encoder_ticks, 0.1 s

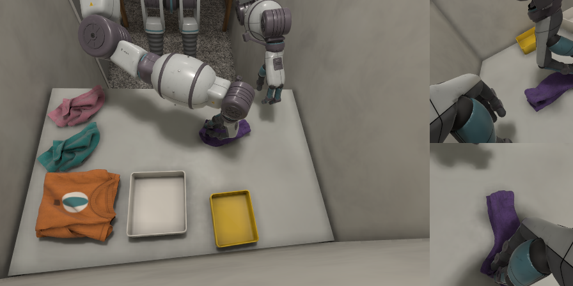R joints 64 5 -67 73 48 -100 -1, 610 100 50, -33 -59 -73, 37 63 -68, 0, tips 20 48 154, 34 62 155, 6 63 154. L joints 6 19 6 131 10 -90 18, 510 320 114, 0 0 -100, -98 -21 0, 42, tips 21 -27 153, 30 -89 155, 6 -89 155. Torso joints 550. Base. Camera 1018 -44 822, -40 18 -90, 15 98 13
2772,2101,1285,2881,2594,907,2032,0,20,48,154,34,62,155,6,63,154,2118,2259,2112,3538,2166,1022,2247,42,21,-27,153,30,-89,155,6,-89,155,550,0,0,2048

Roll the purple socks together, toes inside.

2808,2077,1237,2823,2634,901,2031,0,25,80,142,28,43,146,7,56,150,2118,2258,2112,3538,2167,1022,2247,42,21,-27,153,30,-89,155,6,-89,155,550,0,0,2048
